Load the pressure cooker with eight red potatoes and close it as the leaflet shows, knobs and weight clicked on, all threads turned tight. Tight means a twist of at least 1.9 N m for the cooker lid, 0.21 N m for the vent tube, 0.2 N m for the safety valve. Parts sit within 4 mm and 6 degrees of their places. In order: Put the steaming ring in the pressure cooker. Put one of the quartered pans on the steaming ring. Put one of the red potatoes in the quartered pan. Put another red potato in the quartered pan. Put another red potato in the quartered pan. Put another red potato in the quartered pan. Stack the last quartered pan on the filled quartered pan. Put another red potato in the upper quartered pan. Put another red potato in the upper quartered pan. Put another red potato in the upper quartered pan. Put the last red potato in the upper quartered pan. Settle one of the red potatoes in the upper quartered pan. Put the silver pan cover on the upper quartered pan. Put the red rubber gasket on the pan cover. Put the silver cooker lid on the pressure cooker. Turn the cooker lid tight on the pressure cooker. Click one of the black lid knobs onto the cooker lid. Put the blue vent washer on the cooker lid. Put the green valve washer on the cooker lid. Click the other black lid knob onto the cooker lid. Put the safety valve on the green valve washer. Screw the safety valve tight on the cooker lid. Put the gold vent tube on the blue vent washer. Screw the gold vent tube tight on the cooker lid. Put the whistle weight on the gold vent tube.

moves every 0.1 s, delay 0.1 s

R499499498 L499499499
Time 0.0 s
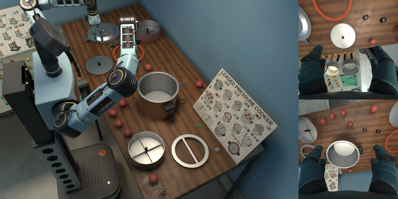C551 R481730493500600500470500595112t519434631i519566631m481566631r481434631e479688417 L426748572500600500530500405112t519566631i519434631m481434631r481566631e351694555

B499500505
B496499517
B493498533
B489497549
R497499498 L497499498 B487497561
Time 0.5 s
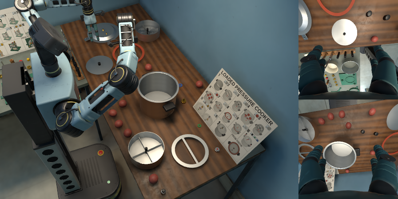C551 R476730497500600500464500593112t519434631i519566631m481566631r481434631e479688420 L417748573500600500536500407112t519566631i519434631m481434631r481566631e345694552

B485496570
B485496573
B485496571
R501500498 B486496565
B488497555
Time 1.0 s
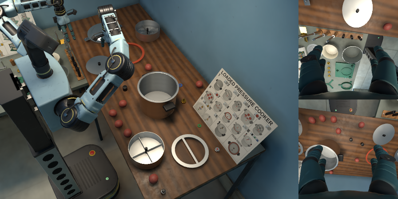C551 R454730512500600500443500582112t519434631i519566631m481566631r481434631e476688438 L378748571500600500557500418112t519566631i519434631m481434631r481566631e315694534

B491498541
B495499523
hold
hold
hold
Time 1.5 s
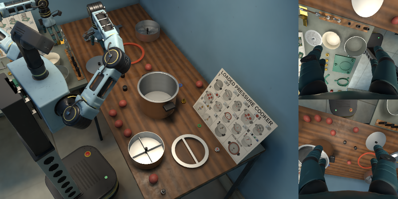C551 R444730516500600500435500576112t519434631i519566631m481566631r481434631e472689446 L362748567500600500565500424112t519566631i519434631m481434631r481566631e301694522

hold
hold
R511505487500506500500t500504500i500496500m500496500r500504500
R526512475500512500500t500512500i500488500m500488500r500512500
R543520461500520500500t500512500e538505460
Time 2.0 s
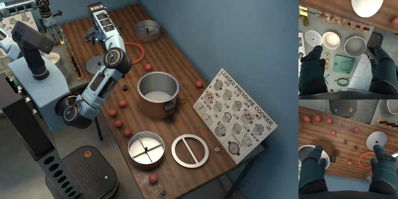C551 R445731515500600500437500578111t519437631i519564631m481564631r481436631e473689446 L362748567500600500565500424112t519566631i519434631m481434631r481566631e301694522

R553525452500524500500t500511500i500489500m500489500r500511500e541507449
R558527446500527500500t500511499i500490499m500490499r500510499e540509442
R559528444499528500500t500511500i500489500m500489500r500511500e536512439
R559529444499529500500t500511500i500489500m500489500r500511500e530515438
R559529444499529500500t500512500i500488500m500488500r500512500e524517438
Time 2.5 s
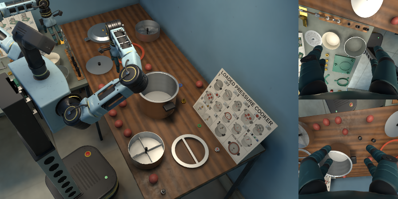C551 R467741495500600501467499595075t519456631i519547631m481547631r481453631e489692425 L363748567500600500565500424112t519566631i519434631m481434631r481566631e301694522

R560530444499529500500t500512500i500489500m500489500r500511500e519520438
R561529444499529500500t500512500i500489500m500489500r500511500e513521439
R561529444499529500500t500512500i500488500m500488500r500512500e508522441
R560529444499528500500t500505500i500488500m500488500r500512500e503523444
R560529444499528500500t500505500i500494500m500494500r500506500e500524448
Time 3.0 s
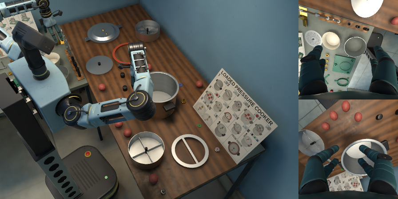C551 R492754473500600501508499600041t519473631i519531631m481531631r481469631e497700399 L363748567500600500565500424112t519566631i519434631m481434631r481566631e301694522

R560529444499529500500i500494500m500494500r500506500e496523451
R561529444499529499500t500507499i500491498m500491498r500509498
R561530444499529499500t500501499i500498499m500498499r500502499
R560532445499528499500t500499500i500499500m500499500
R559535446499528499500t500498501r500498501
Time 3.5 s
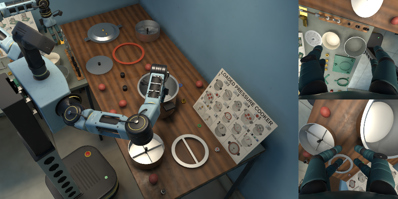C551 R517766451499600501547500588027t519478631i519522630m481522630r481478630e495710378 L363748567500600500565500424112t519566631i519434631m481434631r481566631e301694522

R557538447499527499500
R555543449499527499500
R553547450499526499500e498511494
R552550451499525498500
R551551452499524498500
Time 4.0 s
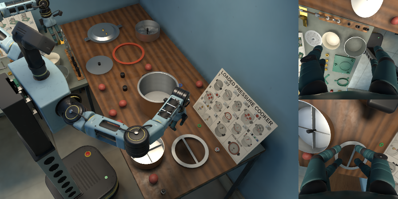C551 R539783430498600500576501565030t519477632i519523631m481523631r481477631e493717370 L363748567500600500565500424112t519566631i519434631m481434631r481566631e301694522

R549550455499523498500
R540546463500519498500
R530538473500514498500
R517524484
R508511492
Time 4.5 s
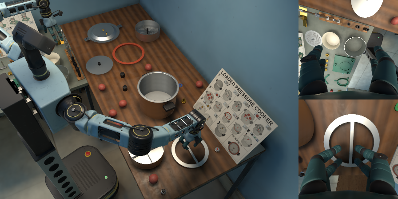C551 R556802414498600500591501541029t519477632i519523631m481523631r481477631e495722375 L363748567500600500565500424112t519566631i519434631m481434631r481566631e301694522

hold
hold
hold
hold
R500511503
R501522505
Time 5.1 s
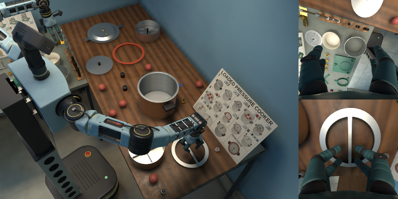C551 R558804413500600500592500540029t519477632i519523631m481523631r481477631e496723376 L363748567500600500565500424112t519566631i519434631m481434631r481566631e301694522

R501532506
R501535504
R501530502e504511515
R500523500e503507512
R499513499
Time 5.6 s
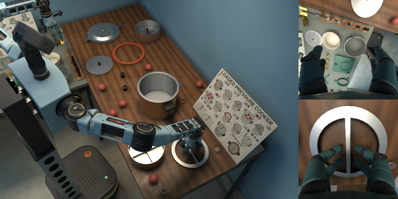C551 R558815415499600500592501540029t519477632i519523631m481523631r481477631e498728382 L363748567500600500565500424112t519566631i519434631m481434631r481566631e301694522

R499506499
hold
hold
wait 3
R499498500
hold
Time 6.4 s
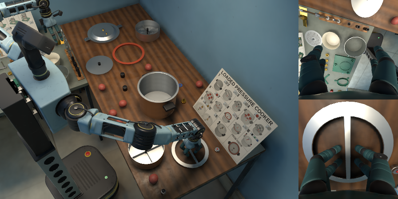C551 R558819415500600500592500540029t519477632i519523631m481523631r481477631e498728384 L363748567500600500565500424112t519566631i519434631m481434631r481566631e301694522

hold
R499499499
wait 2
Rt500506500i500495500m500495500r500506500
hold
Rt500506500i500495500m500495500r500506500
Rt500506500i500495500m500495500r500506500
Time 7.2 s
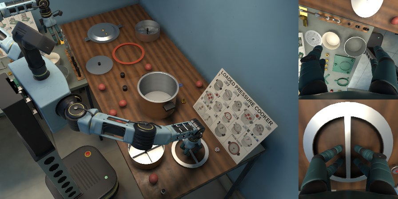C551 R558819415500600500592500540022t519481632i519520631m481520631r481480631e498728383 L363748567500600500565500424112t519566631i519434631m481434631r481566631e301694522

Rt500506500i500495500m500495500r500506500
Rt500506500i500495500m500495500r500506500
Rt500507500i500495500m500495500r500506500
Rt500501499i500495500m500495500r500506499
Rt500507497i500491497m500491497r500509496
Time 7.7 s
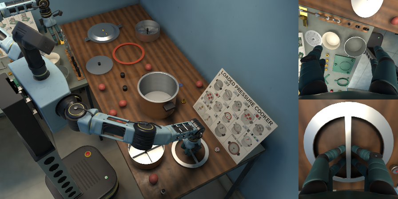C551 R558819415500600500592500540009t519489632i519514632m481514632r481488632e498728383 L363748567500600500565500424112t519566631i519434631m481434631r481566631e301694522

Rt500518490i500475486m500475486r500525486
Rt500528483i500463473m500463473r500537473
Rt500529481i500460469m500460469r500540469
R498491501i500461470m500461470
R497478503t500528482
R494464509
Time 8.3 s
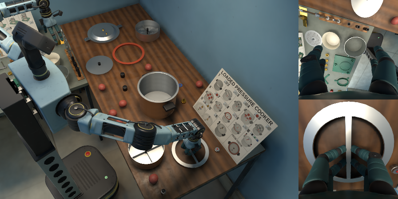C551 R558819415500600500592500540005t519490630i519511631m481511631r481490631e498728383 L363748567500600500565500424112t519566631i519434631m481434631r481566631e301694522

R490453516500499500500
R486448522
R484446527
R483447529
R483446531500499500500e499483500
